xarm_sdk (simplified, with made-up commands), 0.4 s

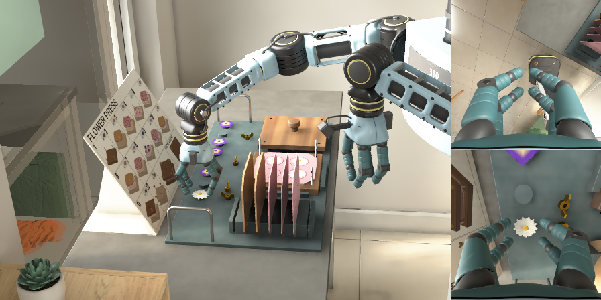R 599 -261 44, 0 0 -100, -90 43 0, 44, tips 18 -30 131, 19 29 131, -19 30 131, -19 -30 131. L 392 261 316, 0 0 -100, 0 -100 0, 8, tips 19 12 131, 19 -12 131, -19 -12 131, -19 12 131. Base. Camera 931 1372 1028, -21 -86 -47, -96 27 -5
right.set_servo_cartesian([599.3, -261.0, 43.7, 179.8, 0.1, -115.4])
right.set_gripper_position(332)
right.move_thumb(18.2, -30.4, 131.3)
right.move_index(18.6, 29.5, 131.3)
right.move_middle(-18.6, 29.7, 131.0)
right.move_ring(-18.6, -29.8, 131.0)
left.set_servo_cartesian([391.8, 260.8, 315.9, -180.0, 0.1, 0.0])
left.set_gripper_position(58)
left.move_thumb(18.6, 11.8, 131.1)
left.move_index(18.6, -12.0, 131.1)
left.move_middle(-18.6, -11.5, 130.7)
left.move_ring(-18.6, 12.0, 130.9)
base.move(0.0, 0.0, 0.0)

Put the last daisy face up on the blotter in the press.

right.set_servo_cartesian([599.9, -261.4, 27.9, 179.9, 0.1, -115.4])
right.set_gripper_position(335)
right.move_thumb(18.2, -30.5, 131.3)
right.move_index(18.6, 29.7, 131.4)
right.move_middle(-18.6, 29.9, 131.0)
right.move_ring(-18.6, -30.0, 131.0)
left.set_servo_cartesian([391.7, 260.8, 315.9, -179.9, 0.1, 0.0])
left.move_thumb(18.6, 11.7, 131.1)
left.move_index(18.6, -12.4, 131.2)
left.move_middle(-18.6, -11.6, 131.2)
left.move_ring(-18.6, 11.6, 131.2)
